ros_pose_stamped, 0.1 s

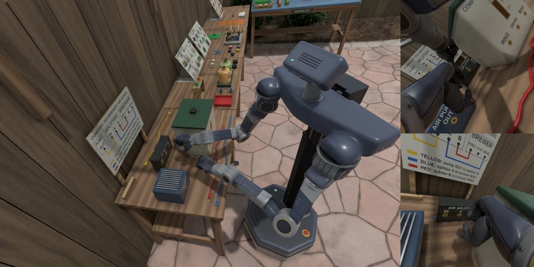R 571 -323 965, 45 -13 -88, 43 -84 34, 6, tips 17 32 107, 18 62 108, 6 44 75, -10 40 66, -21 39 60. L 481 -193 900, 40 -40 -82, -23 82 -52, 6, tips 17 -32 107, 18 -62 108, 6 -43 74, -10 -40 66, -21 -39 60. Base. Camera 594 502 1868, -14 -69 -71, -93 33 -14
right_pose: {position: {x: 0.5705, y: -0.3231, z: 0.9646}, orientation: {x: 0.936, y: 0.256, z: 0.205, w: 0.126}}
right_gripper: {position: 0.0059}
right_thumb: {thumb_x: 0.0174, thumb_y: 0.0319, thumb_z: 0.1066}
right_index: {index_x: 0.0179, index_y: 0.0618, index_z: 0.1080}
right_middle: {middle_x: 0.0060, middle_y: 0.0438, middle_z: 0.0747}
right_ring: {ring_x: -0.0098, ring_y: 0.0401, ring_z: 0.0661}
right_little: {little_x: -0.0212, little_y: 0.0391, little_z: 0.0600}
left_pose: {position: {x: 0.4808, y: -0.1934, z: 0.8995}, orientation: {x: -0.168, y: 0.939, z: -0.245, w: 0.170}}
left_gripper: {position: 0.0057}
left_thumb: {thumb_x: 0.0173, thumb_y: -0.0319, thumb_z: 0.1069}
left_index: {index_x: 0.0181, index_y: -0.0618, index_z: 0.1080}
left_middle: {middle_x: 0.0062, middle_y: -0.0434, middle_z: 0.0741}
left_ring: {ring_x: -0.0097, ring_y: -0.0403, ring_z: 0.0662}
left_little: {little_x: -0.0213, little_y: -0.0390, little_z: 0.0598}
base: {forward: 0.0000, left: 0.0000, turn_left: 0.000}

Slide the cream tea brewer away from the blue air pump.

right_pose: {position: {x: 0.5703, y: -0.3227, z: 0.9645}, orientation: {x: 0.936, y: 0.256, z: 0.205, w: 0.125}}
right_gripper: {position: 0.0063}
right_thumb: {thumb_x: 0.0175, thumb_y: 0.0313, thumb_z: 0.1060}
right_index: {index_x: 0.0174, index_y: 0.0618, index_z: 0.1073}
right_ring: {ring_x: -0.0098, ring_y: 0.0403, ring_z: 0.0669}
right_little: {little_x: -0.0210, little_y: 0.0391, little_z: 0.0601}
left_pose: {position: {x: 0.4746, y: -0.2410, z: 0.8884}, orientation: {x: -0.112, y: 0.937, z: -0.288, w: 0.164}}
left_gripper: {position: 0.0060}
left_thumb: {thumb_x: 0.0172, thumb_y: -0.0319, thumb_z: 0.1069}
left_index: {index_x: 0.0176, index_y: -0.0616, index_z: 0.1081}
left_middle: {middle_x: 0.0062, middle_y: -0.0434, middle_z: 0.0742}
left_little: {little_x: -0.0207, little_y: -0.0388, little_z: 0.0591}
base: {forward: 0.0002, left: 0.0002, turn_left: 0.000}
